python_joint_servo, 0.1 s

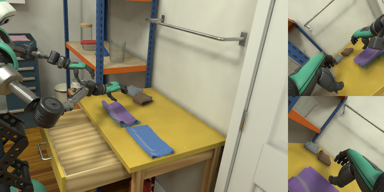R joints 51 46 -62 102 -6 -38 71, 633 -118 957, 60 15 -78, 76 18 62, 50, tips 15 15 124, 21 79 125, 4 79 125, -13 80 121, -27 81 109. L joints 64 46 -72 129 12 -76 72, 500 56 1006, 42 -6 -90, -89 14 -43, 60, tips 15 -9 125, 21 -84 126, 4 -84 125, -12 -85 122, -28 -86 109. Torso joints 283. Base. Camera 73 -1345 1515, 47 80 -38, 87 -48 7
right.servo_j([0.890, 0.795, -1.086, 1.781, -0.096, -0.665, 1.238])
right.gripper.move(0.050)
right.move_thumb(0.015, 0.015, 0.124)
right.move_index(0.021, 0.079, 0.125)
right.move_middle(0.004, 0.079, 0.125)
right.move_ring(-0.013, 0.080, 0.121)
right.move_little(-0.027, 0.081, 0.109)
left.servo_j([1.120, 0.797, -1.263, 2.245, 0.203, -1.334, 1.259])
left.gripper.move(0.060)
left.move_thumb(0.015, -0.009, 0.125)
left.move_index(0.021, -0.084, 0.126)
left.move_middle(0.004, -0.084, 0.125)
left.move_ring(-0.012, -0.085, 0.122)
left.move_little(-0.028, -0.086, 0.109)
torso.move(0.283)
base.move(0.000, 0.000, 0.000)

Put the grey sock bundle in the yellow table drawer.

right.servo_j([0.995, 0.660, -1.132, 1.553, -0.002, -0.605, 1.155])
right.move_thumb(0.015, 0.014, 0.124)
right.move_little(-0.027, 0.082, 0.109)
left.servo_j([1.120, 0.798, -1.262, 2.245, 0.204, -1.333, 1.259])
left.move_thumb(0.015, -0.010, 0.124)
